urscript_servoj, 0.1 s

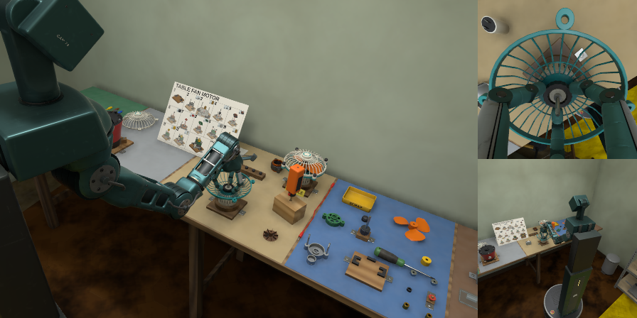R joints -7 38 77 15 -78 158, 629 93 903, 0 0 -100, -86 -51 0, 41, tips 0 -29 152, 25 14 152, -25 15 152. Torso joints 664. Base. Camera -162 -610 1747, 63 53 -56, 68 -73 7
servoj([-0.1164, 0.6707, 1.3437, 0.2671, -1.3638, 2.7615])
rq_move(184)
set_thumb([0.000, -0.029, 0.152])
set_index([0.025, 0.014, 0.152])
set_middle([-0.025, 0.015, 0.152])
set_torso([0.664])
set_base([0.000, 0.000, 0.0000])

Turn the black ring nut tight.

servoj([-0.0691, 0.7335, 1.2206, 0.5210, -1.4861, 2.3355])
rq_move(176)
set_thumb([0.000, -0.032, 0.152])
set_index([0.026, 0.015, 0.152])
set_middle([-0.028, 0.016, 0.152])
set_base([0.000, 0.000, 0.0004])
